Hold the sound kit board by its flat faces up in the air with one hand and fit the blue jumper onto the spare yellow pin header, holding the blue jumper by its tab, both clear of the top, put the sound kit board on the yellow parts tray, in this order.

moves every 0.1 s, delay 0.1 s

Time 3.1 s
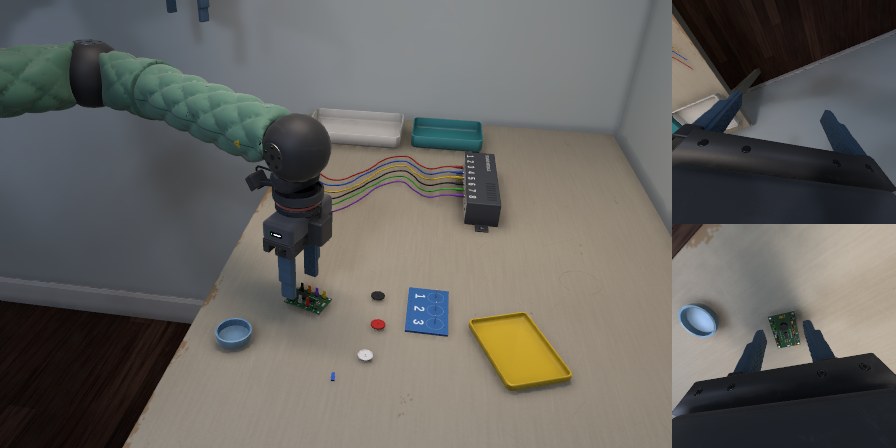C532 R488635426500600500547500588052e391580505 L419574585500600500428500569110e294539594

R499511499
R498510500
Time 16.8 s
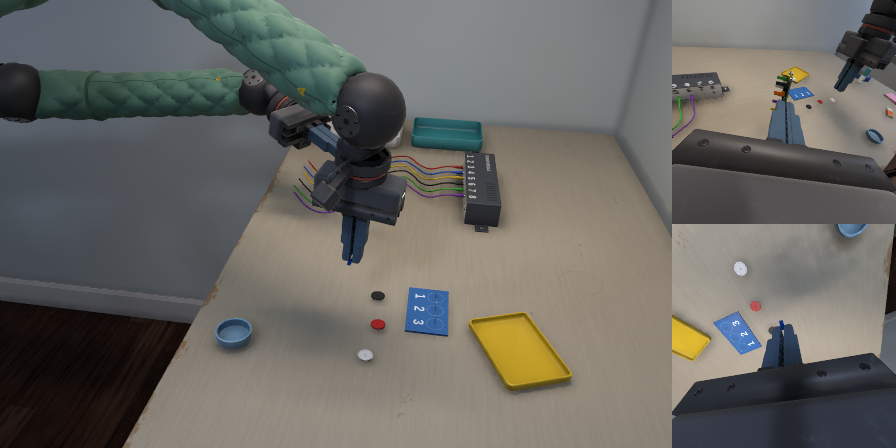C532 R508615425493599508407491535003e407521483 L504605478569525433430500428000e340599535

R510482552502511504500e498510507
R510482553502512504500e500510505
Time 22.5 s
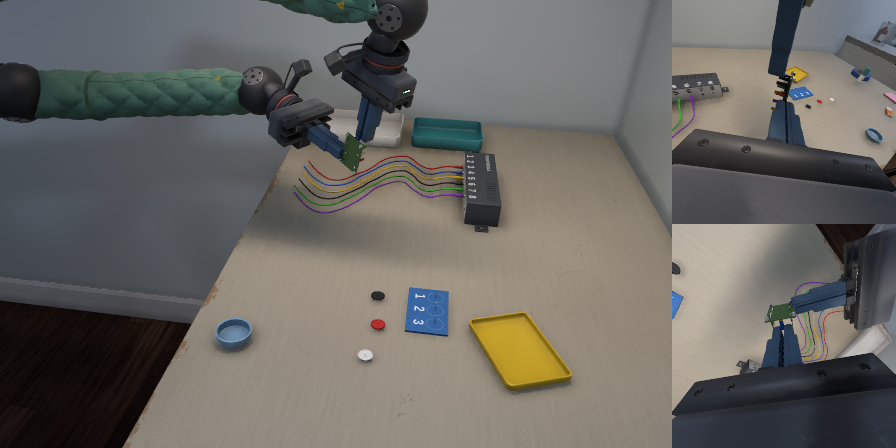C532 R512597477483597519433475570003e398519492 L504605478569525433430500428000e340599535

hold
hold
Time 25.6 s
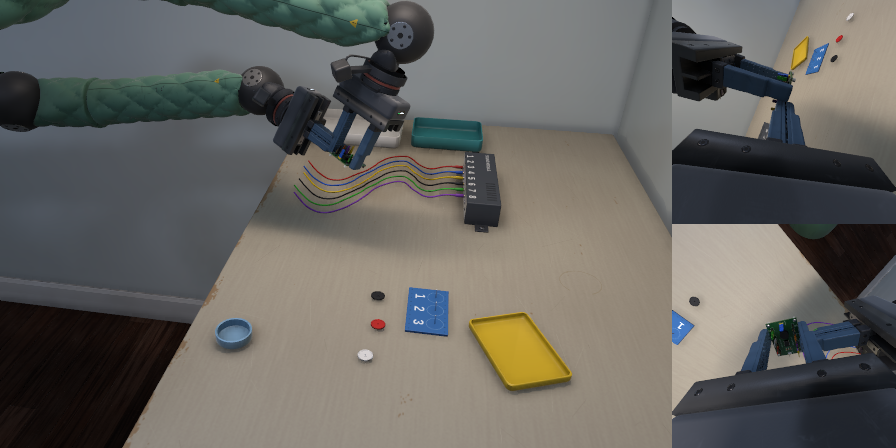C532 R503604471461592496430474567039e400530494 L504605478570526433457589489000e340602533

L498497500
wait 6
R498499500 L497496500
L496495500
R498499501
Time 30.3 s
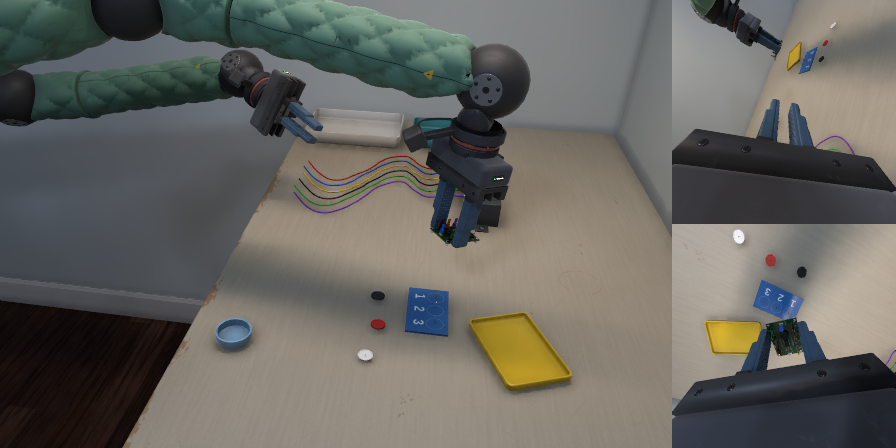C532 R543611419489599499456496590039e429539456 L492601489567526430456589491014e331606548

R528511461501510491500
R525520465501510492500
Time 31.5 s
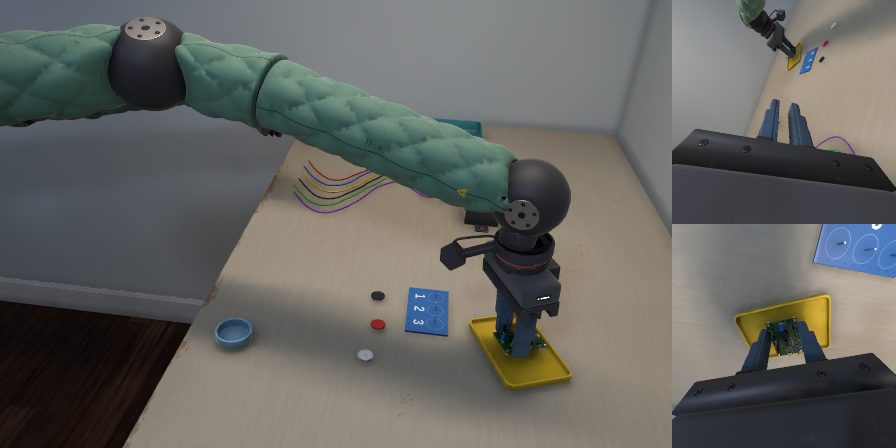C532 R559635398507600501478501598039e437555440 L492601489567526430456590491014e331606548

hold
R498499500
R499501501501500500500
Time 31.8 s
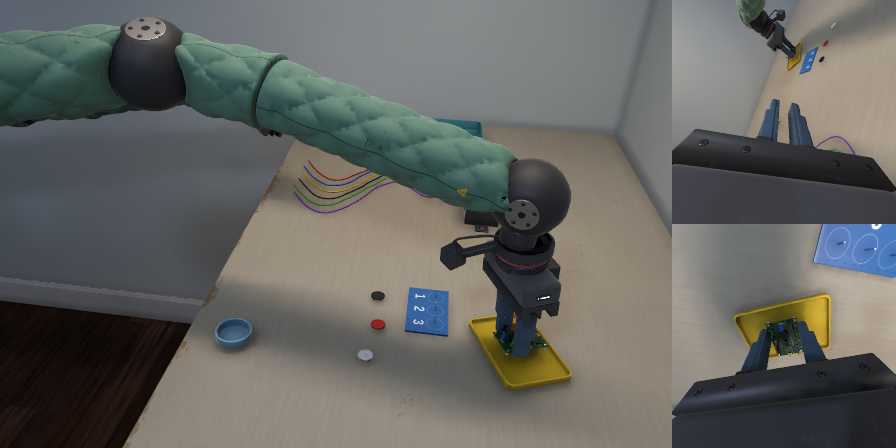C532 R559636398507600501478501598039e437555440 L492601489567526430456590491014e331606548

R499503501
R498504500
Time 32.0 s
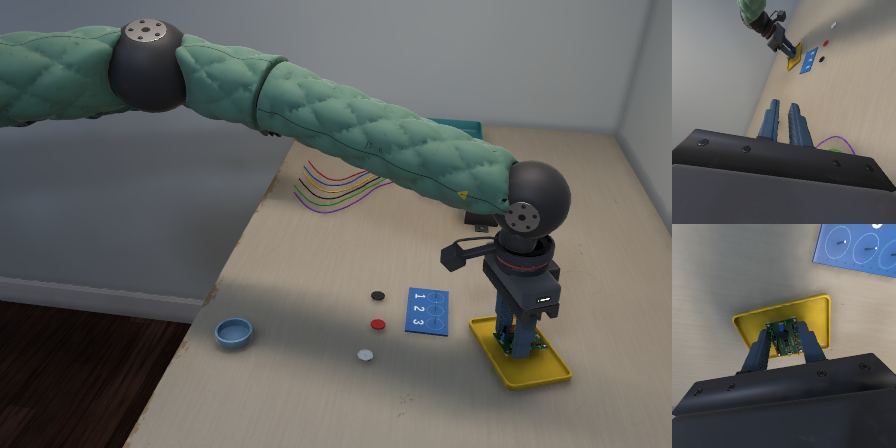C532 R560637398507600502478500598039e437555440 L492601489567526430456590491014e331606548

R498503500
R498502500
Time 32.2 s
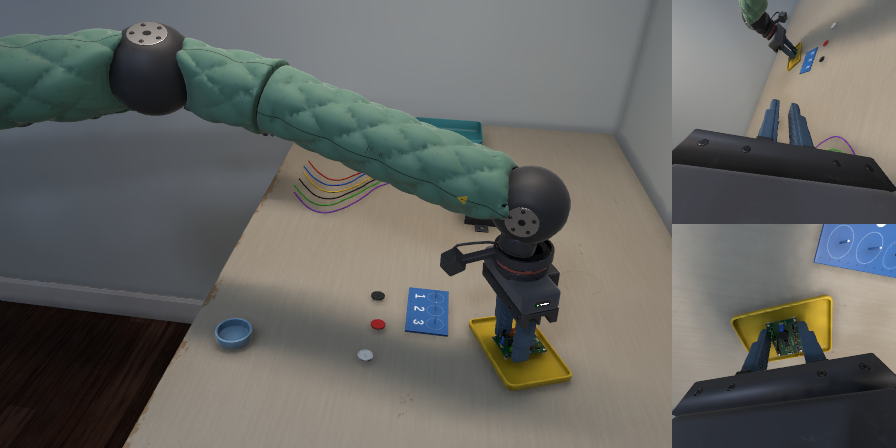C532 R560638398507600502478500598039e437556440 L492601489567526430456590491014e331606548

R498502500
R498502501
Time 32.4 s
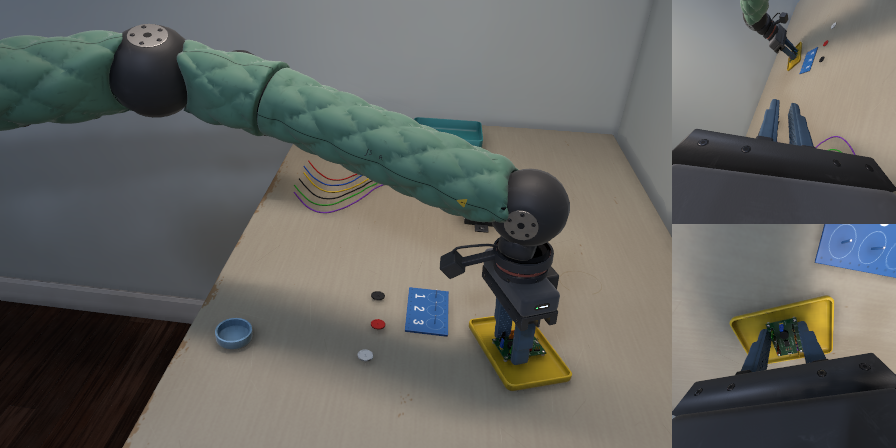C532 R560639398507600502478500598039e437557440 L492601489567526430456590491014e331606548

R498501501
R498497500 L498498499
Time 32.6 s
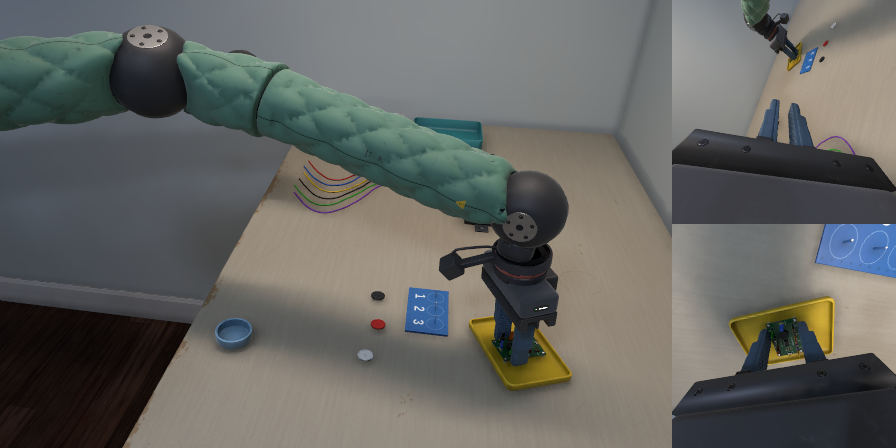C532 R559639399508600502478500598039e437557440 L492601489567526430457590491014e331606548

hold
L498498500
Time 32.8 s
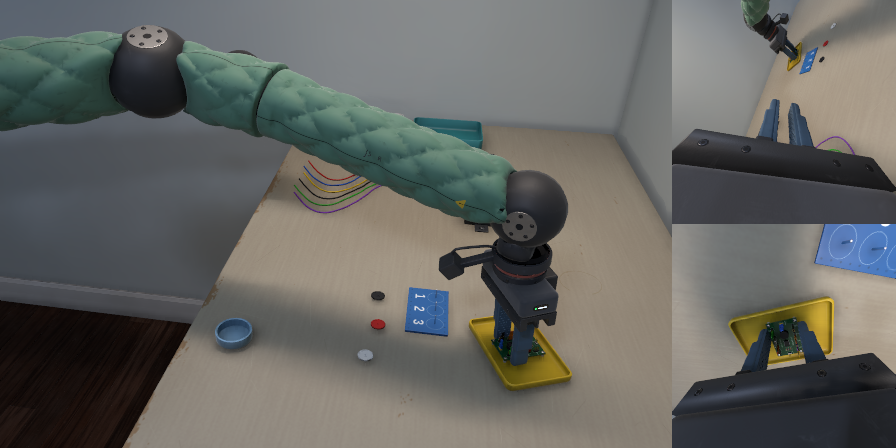C532 R560639398507600502478500598039e438557440 L492601489567526430456590491014e331607548

hold
hold
hold
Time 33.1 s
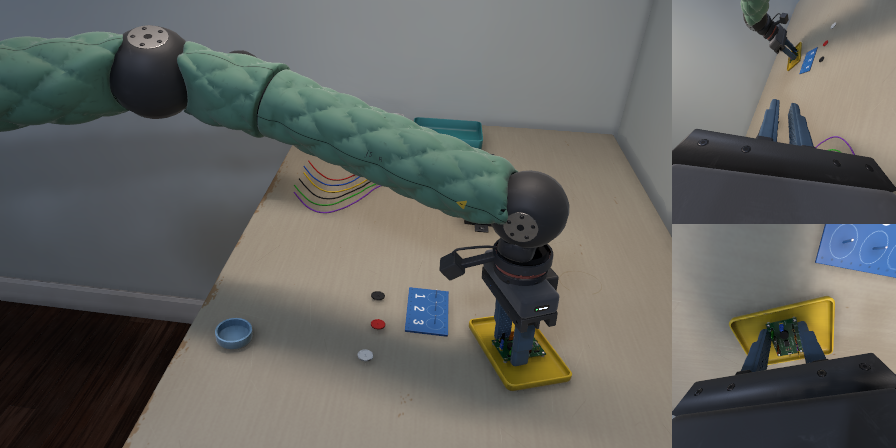C532 R559639398507600502478500598039e437557440 L492601489567526430457590491014e331607548

R498498500500500500510
hold
hold
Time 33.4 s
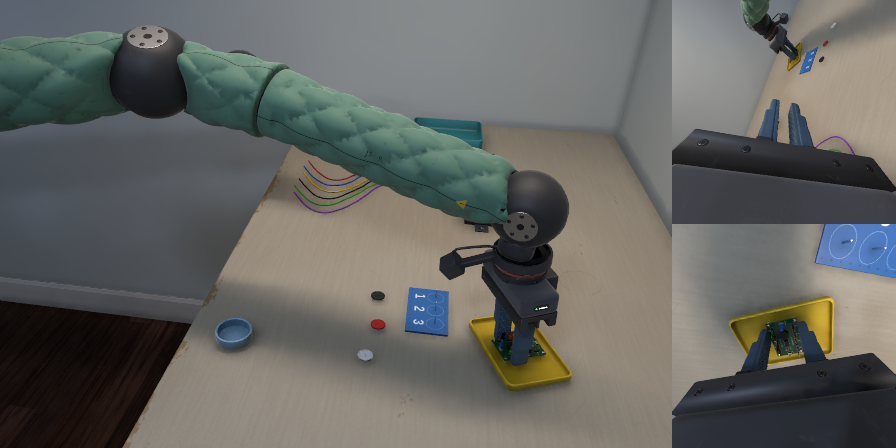C532 R559639398507600502478500598042e437557440 L492601489567526430457590491014e331607548

hold
R499494500
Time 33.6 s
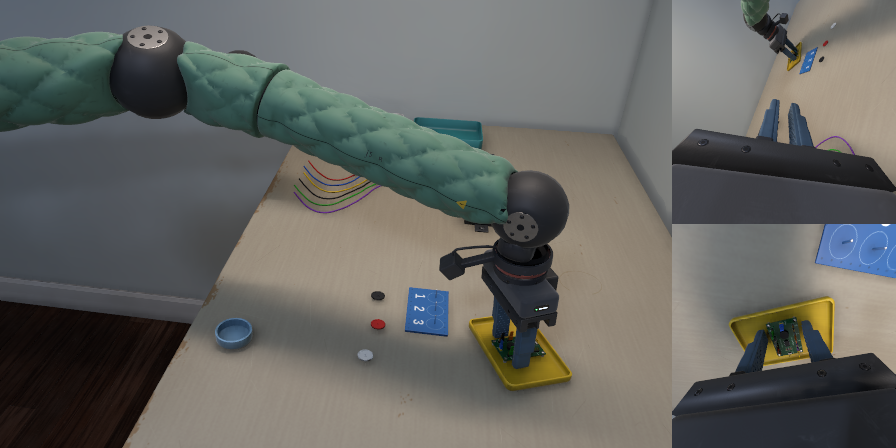C532 R559639398507600502478500598049e437557440 L492601489567526430456590491014e331607548

R499487500
R498477500
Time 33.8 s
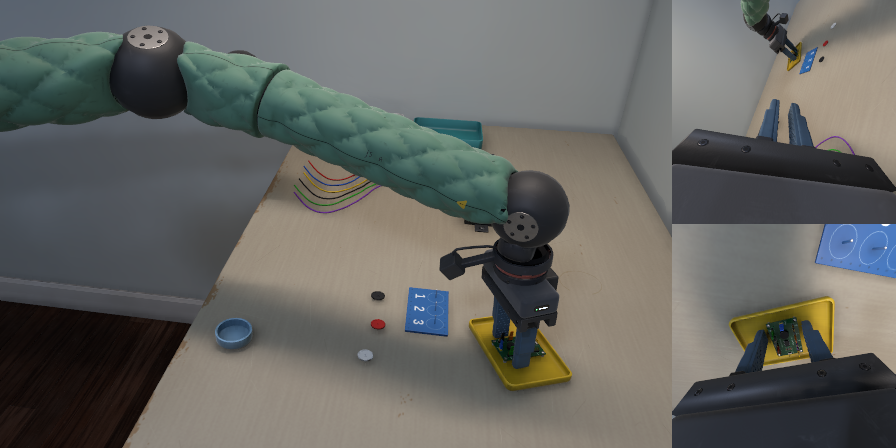C532 R560638398507600502478500598049e437556440 L492601489567526430456590491014e331607548

R497467501
R498461501e502492490
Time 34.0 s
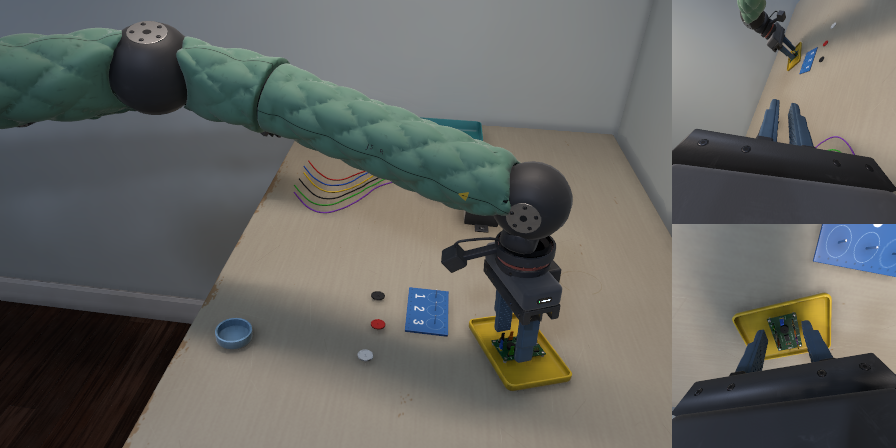C532 R560633398507600502478500598049e437553441 L492601489567526430456590491014e331607548

R498459500e503490488
R498462499e503493487
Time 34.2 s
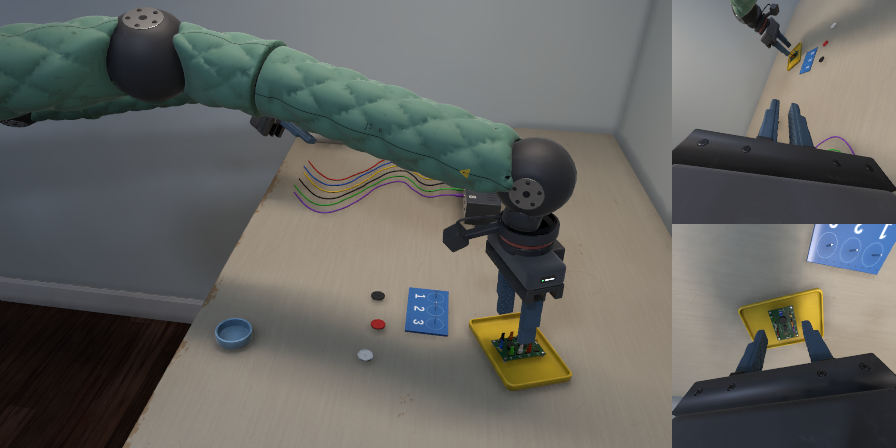C532 R560625399507600502478500598049e436548441 L492601489567526430457590491014e331606548

R498470499e503497487
R499479500e504503487
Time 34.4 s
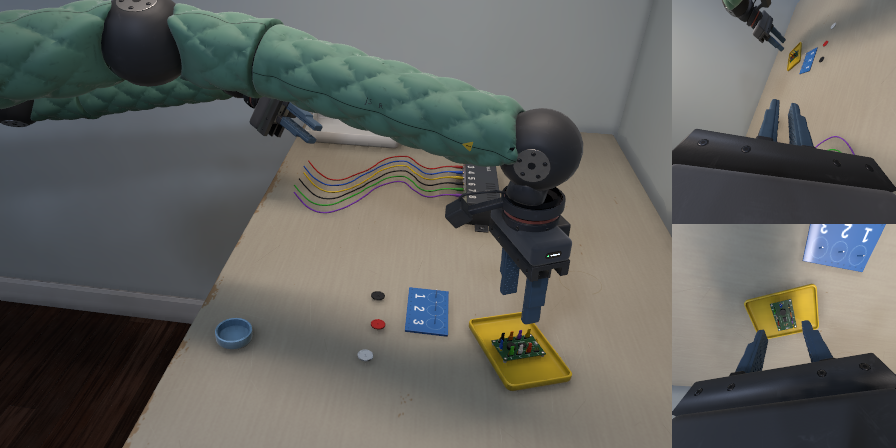C532 R559617399507600502478500598049e436544441 L492601489567526430457590491014e331607548

R498489500
hold
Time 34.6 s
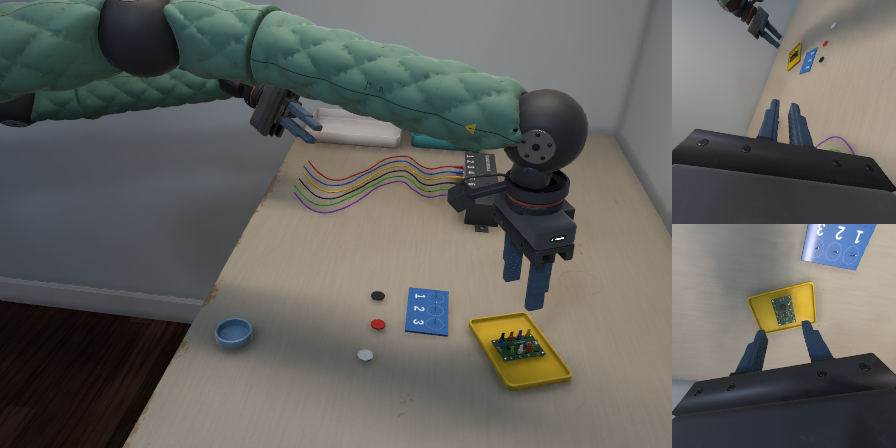C532 R560614399507600502478500598049e436543441 L492601489567526430457590491014e331607548

hold
hold
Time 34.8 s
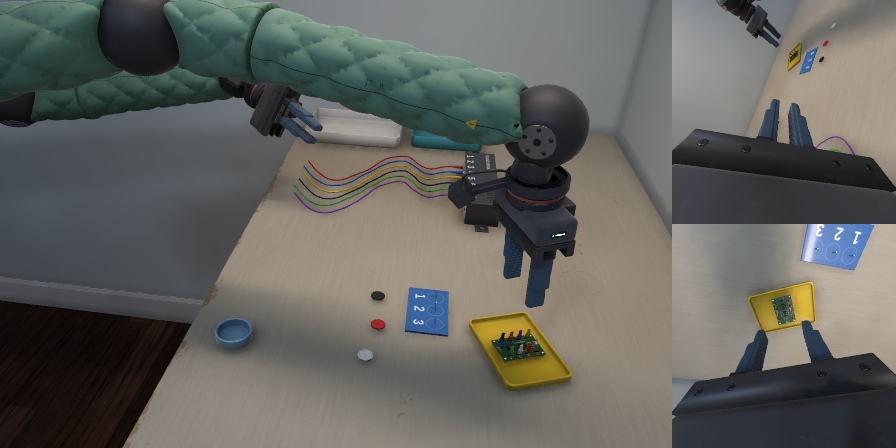C532 R559614399507600502478500598049e436543441 L492601489567526430456590491014e331607548

hold
hold
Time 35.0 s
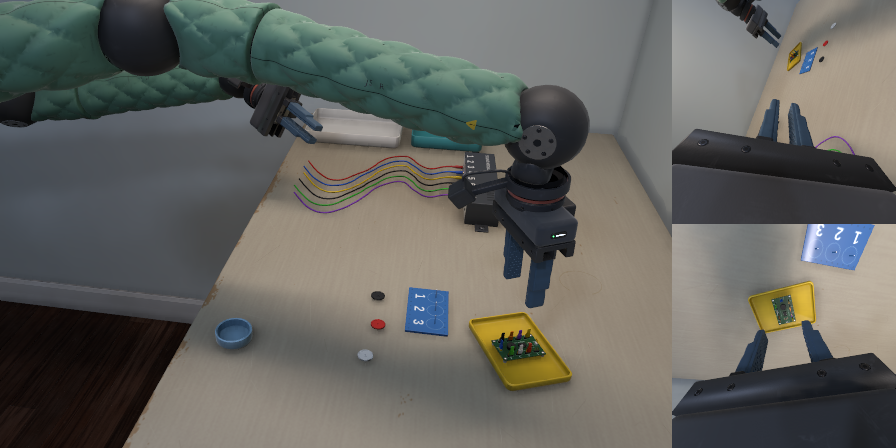C532 R559614399507600502478500598049e436543441 L492601489567526430456590491014e331607548

hold
hold
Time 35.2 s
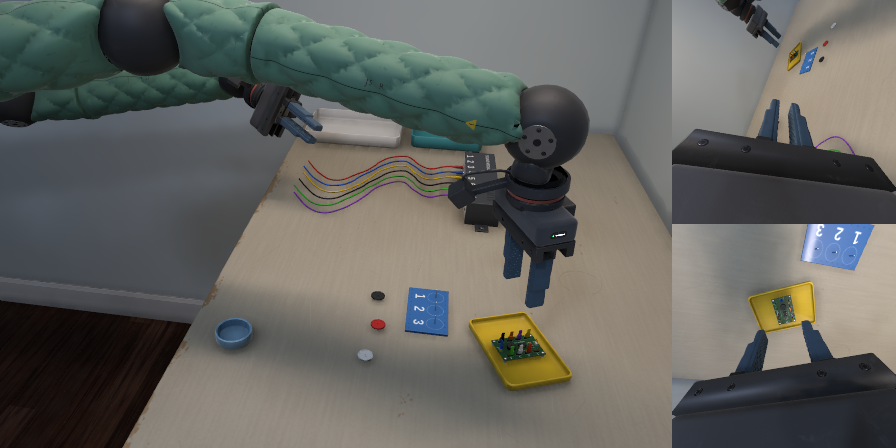C532 R559614399507600502478500598049e436543441 L492601489567526430457590491014e331607548

hold
hold
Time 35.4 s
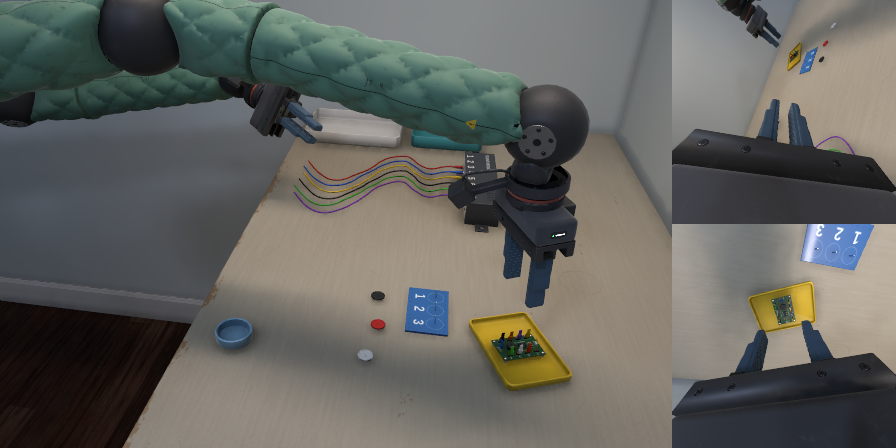C532 R559614399507600502478500598049e436543441 L492601489567526430456590491014e331607548

done
